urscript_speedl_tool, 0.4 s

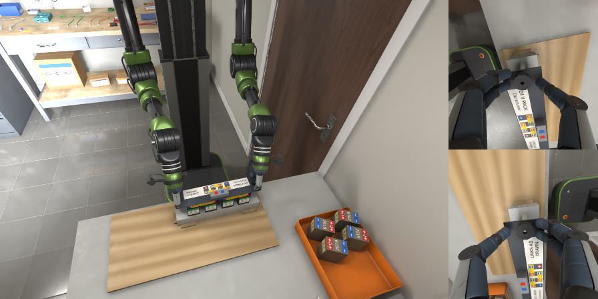R -139 740 446, 0 100 0, -25 0 97, 41, tips 0 -30 145, 12 28 146, -12 28 146. L 155 740 529, -1 100 0, -1 0 -100, 40, tips 0 29 145, 12 -28 146, -12 -28 147. Base. Camera 901, 3 73 68, 100 -4 0

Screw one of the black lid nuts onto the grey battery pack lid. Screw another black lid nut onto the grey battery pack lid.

speedl(in_tool([0.003, 0.002, 0.002, 0.00, 0.00, 0.00]), a=5) # right
rq_move(172) # right
set_thumb([0.000, 0.000, 0.000]) # right
set_index([0.000, 0.000, 0.000]) # right
set_middle([0.000, 0.000, 0.000]) # right
speedl(in_tool([-0.001, -0.002, -0.001, 0.00, 0.00, 0.00]), a=5) # left
rq_move(175) # left
set_thumb([0.000, 0.000, 0.000]) # left
set_index([0.000, 0.000, 0.000]) # left
set_middle([0.000, 0.000, 0.000]) # left
set_base([0.000, 0.000, 0.000])
